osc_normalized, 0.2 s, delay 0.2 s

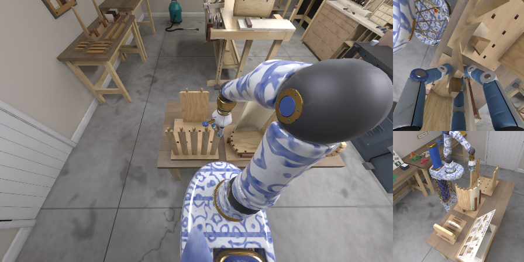R 371 39 289, 0 1 -100, 100 0 0, 12, tips 0 -22 147, 10 6 147, -8 5 147. Base. Head 0 58. Camera 9 151 861, 53 0 -85, 0 -100 0

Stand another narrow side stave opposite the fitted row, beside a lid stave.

[0.000, 0.000, 0.000, 0.000, 0.000, 0.000, 1.00, 0.000, 0.061, -0.026, -0.052, -0.033, -0.041, 0.062, -0.038, -0.050, 0.000, 0.000, 0.000, 0.000, 0.000]
